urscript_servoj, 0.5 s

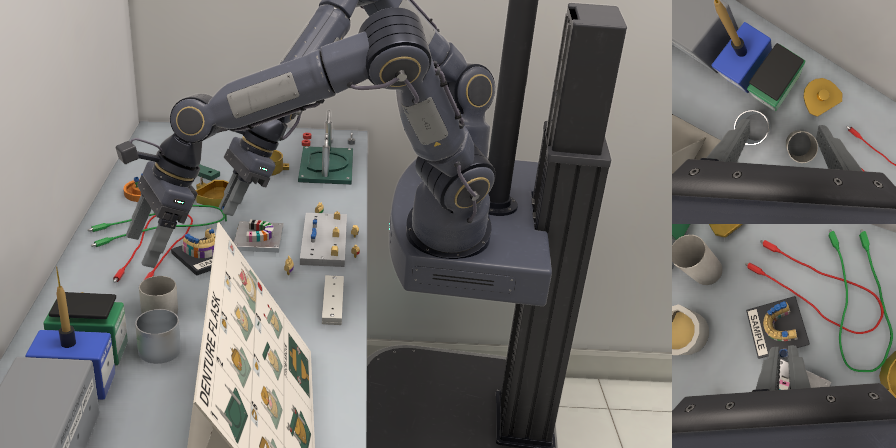R joints -38 55 12 86 129 -35 45, 477 194 852, 37 28 -88, 59 -81 -1, 10. L joints 34 22 18 87 135 -45 38, 537 474 927, 37 26 -89, 58 -81 0, 81. Torso joints 426. Camera 78 1573 1640, 12 -86 -50, -99 -16 3
servoj([-0.6557, 0.9599, 0.2087, 1.5092, 2.2490, -0.6059, 0.7891]) # right
rq_move(233) # right
servoj([0.5942, 0.3911, 0.3154, 1.5178, 2.3525, -0.7847, 0.6566]) # left
rq_move(67) # left
set_torso([0.426])

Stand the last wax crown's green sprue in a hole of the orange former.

servoj([-0.5921, 0.9910, 0.0771, 1.3531, 2.3044, -0.6880, 0.9123]) # right
rq_move(240) # right
servoj([0.5767, 0.4450, 0.1825, 1.5634, 2.2439, -0.7249, 0.9665]) # left
